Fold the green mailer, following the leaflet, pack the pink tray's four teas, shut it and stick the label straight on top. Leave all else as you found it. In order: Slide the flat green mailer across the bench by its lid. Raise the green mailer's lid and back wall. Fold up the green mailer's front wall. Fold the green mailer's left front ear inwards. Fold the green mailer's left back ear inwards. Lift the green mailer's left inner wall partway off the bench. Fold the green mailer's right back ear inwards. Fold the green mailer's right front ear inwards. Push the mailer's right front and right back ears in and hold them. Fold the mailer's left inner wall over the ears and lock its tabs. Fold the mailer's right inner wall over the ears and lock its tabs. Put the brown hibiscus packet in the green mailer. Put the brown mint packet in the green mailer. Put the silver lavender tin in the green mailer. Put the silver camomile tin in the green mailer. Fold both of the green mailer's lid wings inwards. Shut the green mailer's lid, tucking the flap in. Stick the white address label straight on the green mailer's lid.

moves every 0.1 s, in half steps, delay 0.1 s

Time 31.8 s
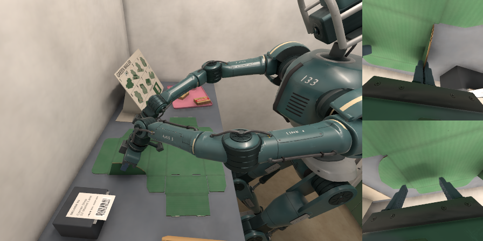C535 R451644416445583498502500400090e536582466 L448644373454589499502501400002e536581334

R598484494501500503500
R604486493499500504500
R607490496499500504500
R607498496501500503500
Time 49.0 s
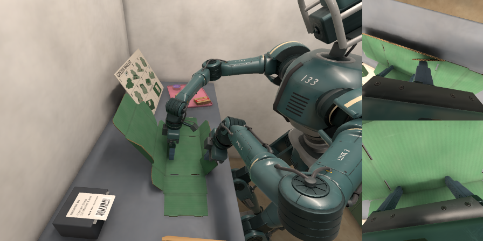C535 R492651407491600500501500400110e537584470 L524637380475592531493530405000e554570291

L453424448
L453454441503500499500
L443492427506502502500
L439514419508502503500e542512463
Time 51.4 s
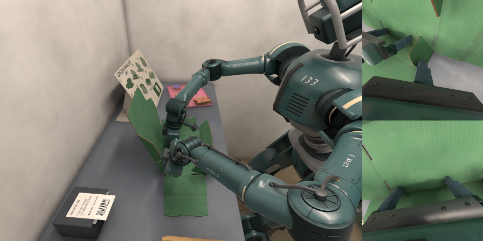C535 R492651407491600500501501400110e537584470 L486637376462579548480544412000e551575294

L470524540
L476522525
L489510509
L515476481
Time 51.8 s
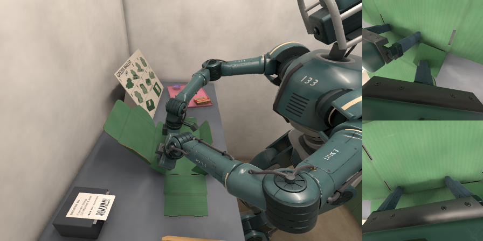C535 R492651407491600500501500400110e537584470 L481641383461579548480544412000e547577300

L540442455
L546416444
Re498508484 L540412452e546454444
L522442471500502500500
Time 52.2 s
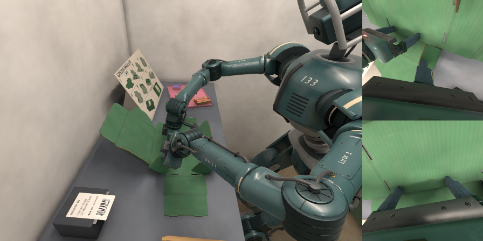C535 R492651407491600500501501400110e537584470 L488628375461578548480544412000e555570289

L508478488
hold
hold
hold
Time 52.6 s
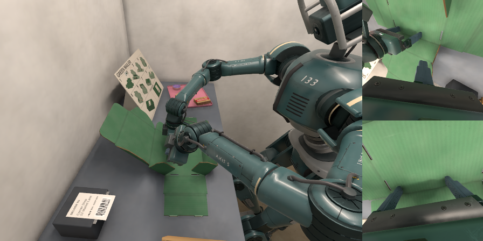C535 R492651407491600500501501400110e537584470 L490623373461578548479544413000e557568287

hold
hold
L498504499
hold
hold
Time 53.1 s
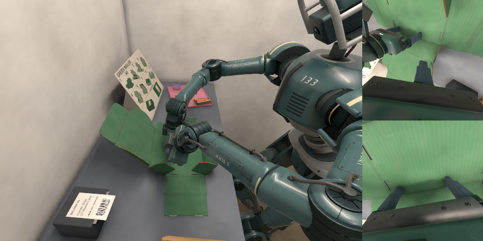C535 R492651407491600500501501400110e537584470 L490623373461578549479544413000e557568287

hold
R511506505 L503502478492496497500
R514486507511498495460 L509502448485494494500
R532472510507500497460 L520504403471490490500
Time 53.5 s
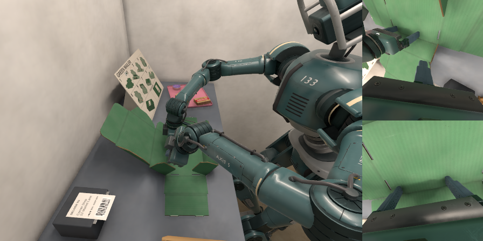C535 R493651408493600503502503400109e537583470 L491623368462581543482540410000e559567286

R549468509498502499460 L533512370460486487500e540476467
R558490511495502497460 L545540356452482485500e543478466
R552512509495502497500 L550570362451480483500
R532526503 L549596378454482483500
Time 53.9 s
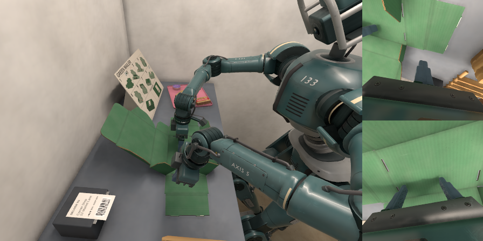C535 R504648410495600500501500400073e539583478 L500631341467594512496512401000e567564279

R514526497 L540604402461486486500
R502528494 L525592442477492491500
R501526496 L510568478
R499520497 L501544498
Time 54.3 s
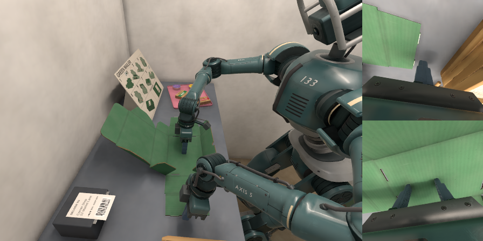C535 R505651409494600500500500400060e539584478 L506648327474596493502494400000e567569279

L499530502
L497522501
R500520500 L497520501
hold
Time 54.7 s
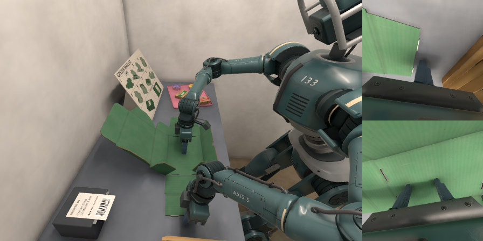C535 R505651409495600500500500400060e539585478 L506653327473596493502494400000e566571279

hold
L504506512e490494508
L509502526
L510502536
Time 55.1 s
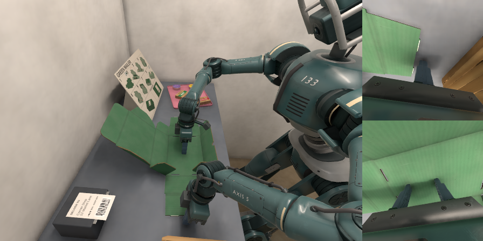C535 R505651409495600500500500400060e539584478 L507653329473596493503493400000e565570280

L503500531
L498500521501500498500
L498496521
L498492521
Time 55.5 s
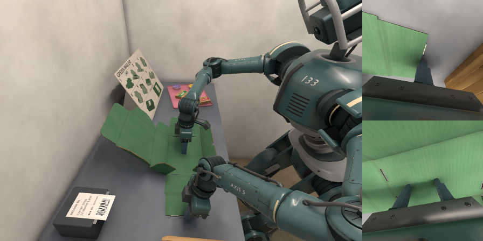C535 R505651409495600500500500400059e539584478 L507653331474596491504491400000e563570282

L498484518
L499476512
L498468511
L498460513
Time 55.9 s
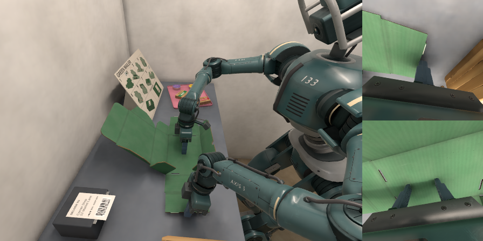C535 R505651409495600500501500400060e539584478 L507649332474596491503492400000e563569282

L498454518
L498452528
L500456536
L500464546
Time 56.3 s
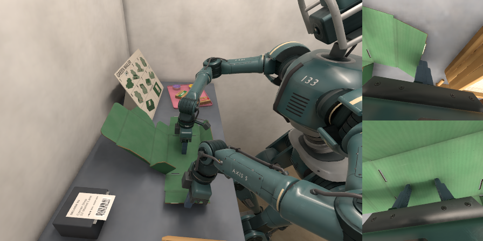C535 R505651409495600500501500400060e539584478 L507639336474596492503492400000e563566282

L499478548504502501500e480484518
L499498530515504503500
L498516506527508506500
L499526494534510511500
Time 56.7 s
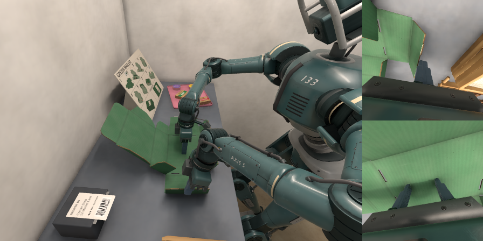C535 R505651409495600499501499400060e539584478 L507636342472596498501499400000e561564284

L499520494533510513500
L496504499530510509500
L492488504527510504500
L490482508523510501500
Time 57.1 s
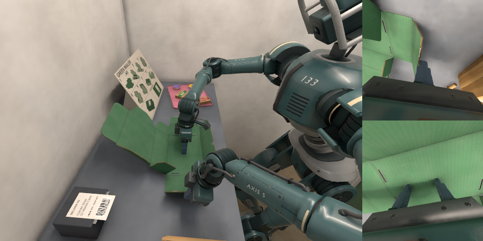C535 R505651409495600500501500400060e539584478 L507638341466591524493522403000e574569275

L489480512523508501500
L493466532523508509500
L498452557520508516500
L498450574513506513500
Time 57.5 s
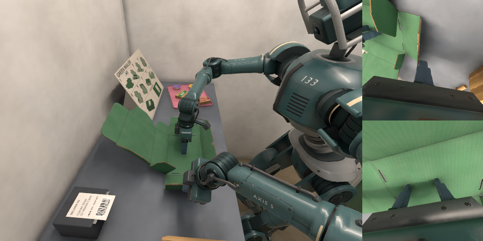C535 R505651409495600500501500400060e539584478 L505632346464585538487535407000e576570273

L499458579e459482525
L498466581502502501500e449480533
L499476572500500500500e450482534
L499488523496498499500
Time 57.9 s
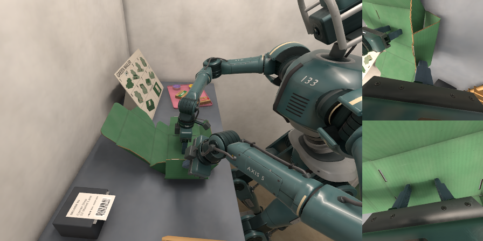C535 R505651409495600500501500400060e539584478 L505623363461582541483538409000e567566279

L498498467489496498500
L498504431486494485500
L497502430484492474500
L497490454484494474500
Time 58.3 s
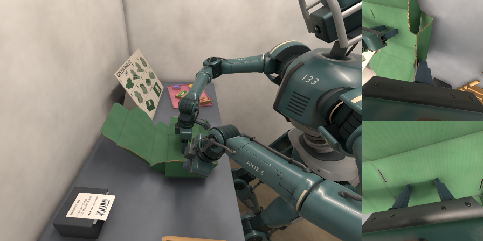C535 R505651409495600500501500400060e539584478 L505623354467589532490531405000e569564277

L497480479485496480500
L498476492485496483500
L497478493486496485500
L498486496
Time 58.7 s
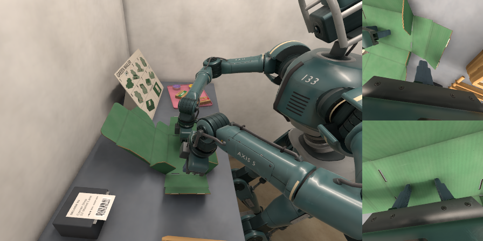C535 R505651409495600500501500400060e539584477 L505618351478595522496522402000e565560281

hold
hold
hold
R501492498 L495504514498500499540
R501460503500500500460 L495504533497498498540
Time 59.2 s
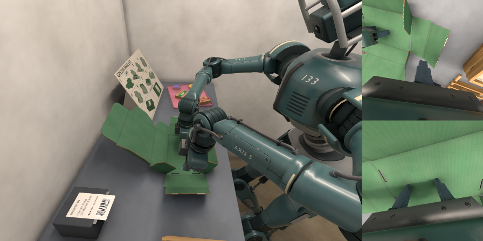C535 R505651409495600500501500400060e539584477 L505617351479596521497520402000e564560282

R499422516493498507460 L494504562492498497540e453482548
R500402536488498514460 L495504581489498498540e439478568
R501404556485498514460 L494512598488498499540e431480586
R500418570484498513461 L493522599488498499540
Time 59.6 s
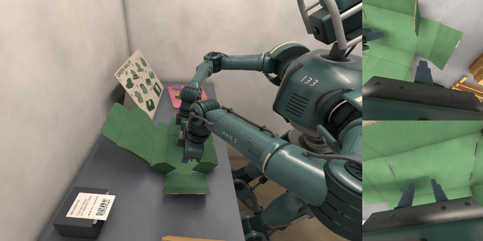C535 R505636414489599494502494400034e542576489 L504618364480597515498515401000e552556295

R502448589484496513500 L497538597488498499540
R499476601484496513500 L498552588489498498540
R484500598483496510500 L500572568488498497536
R466512586486496507500 L500586546488498499500
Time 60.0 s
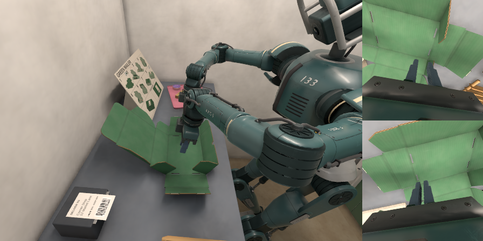C535 R505626430481597483505484401003e552574506 L503625381481598507500507400028e543557310

R457518577485496504500 L500596522491498499500e479542549
R452518571484496506500 L498592506496498499500e488540528
R442522557484496506500 L499570502
R428524538484496506500 L500548500
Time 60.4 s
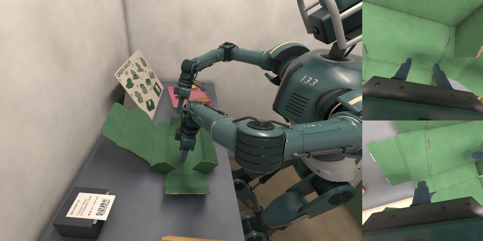C535 R495629448477593470509472405000e564577517 L503646387483598500502500400055e538567321

R419524520484496506500 L498534499
R415526507484496506500 L500528500500500500500
R419534495486496507500 L502524501
R426544488488496507500 L500522500
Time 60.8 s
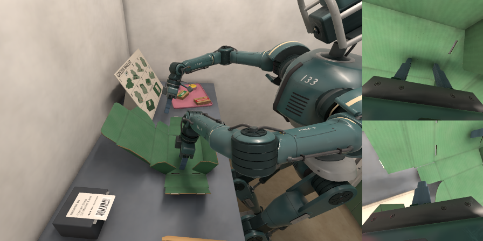C535 R478635452475587459513461409000e558583510 L503652388482598500502500400056e537570322

R444558476492498504500 L501522498
R465564466
R502528465502502504500 L501522498
R532482471506502509500
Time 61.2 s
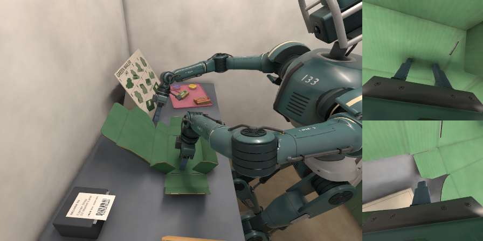C535 R469646447473585454515457411000e553589503 L503652388482598500502500400056e537571322

R541460472508504510500
R539466457506502509500
R544478446504500508500
R549490442505500506500
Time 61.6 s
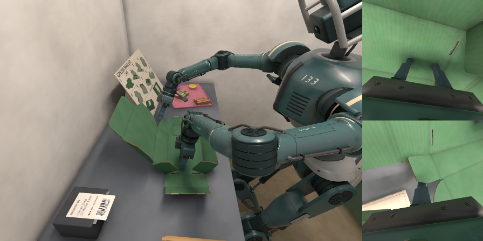C535 R477637441465584459517462409000e557584509 L503652388482598500502500400056e537571323

R531494444507502507500e494486498
R509494441506502509500
R492502437506502509500
R482510437504502508500
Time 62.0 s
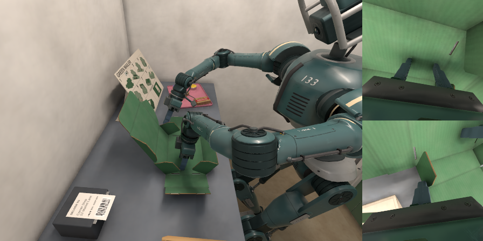C535 R482636431460584463517467407000e555583507 L503652388482598500502500400056e537571322

R478522444
R476530457501500503500
R479528474
R490514490
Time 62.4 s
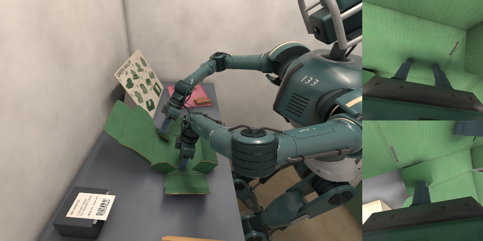C535 R479640420456583465518470406000e549585499 L503652388482598500502500400056e537571322

R509476518
R528438541
R527428545
R516438533
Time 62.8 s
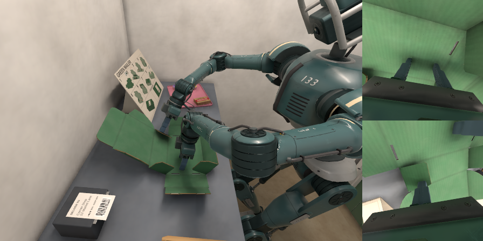C535 R481635422456583465518470406000e551583502 L503652388482598500502500400056e537571322

R510446524
R515452525501500498500
R541472528503502492500
R569496530505502486500
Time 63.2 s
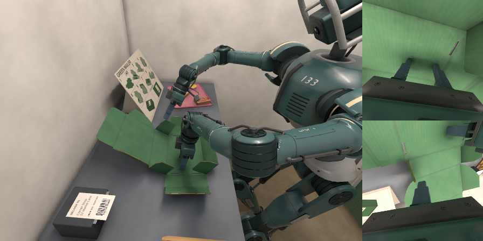C535 R485622429456583465518470406000e556577510 L503652388482598500502500400056e537571322

R584508533506502485500
R587510533507502486500
R590512532508502484500
R588514531507502483500
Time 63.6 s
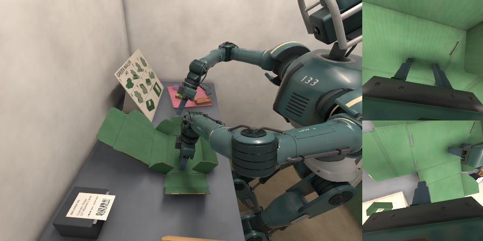C535 R503623436464588470513473405000e565576517 L503652388482598500502500400056e537571322

R588516531507502483500
R586522530506502485500e545490530
R587526528506502485500
R584528526506504485500
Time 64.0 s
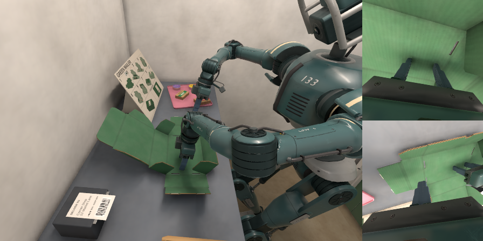C535 R519626442472593474510476403000e571575522 L503652388482598500502500400056e537571322

R581538524507502486500
R568550517505502489500
R537568503
R503576492
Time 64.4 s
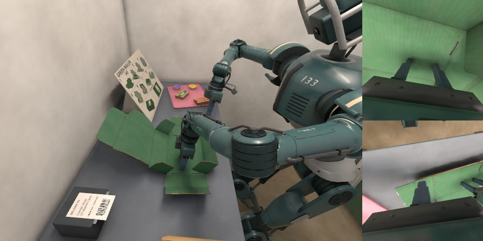C535 R537635447481596479505479402000e580577527 L503652388482598500502500400056e537571322

R463548490498498499500
R440506493496498502500
R432478485495498504500
R440474474495500504500
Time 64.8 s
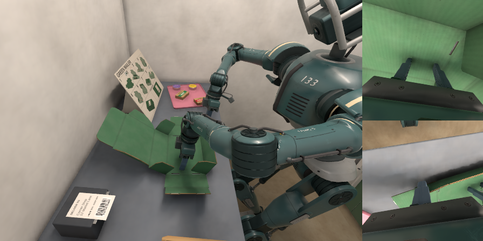C535 R529642445480595477506478403000e575579524 L503652388482598500502500400056e537571322

R454474457495498504500
R467478446494498505500e458498473
R482484442492498504500e460500470
R495490441492500504500e464504471
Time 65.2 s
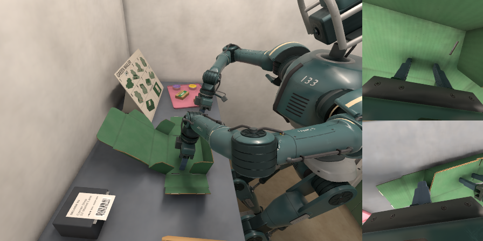C535 R521637436478594473508474404000e566579518 L503652388482598500502500400056e537571322

R504498440495500504500e466508472
R512504443495498504500
R519512450
R525520459497500501500
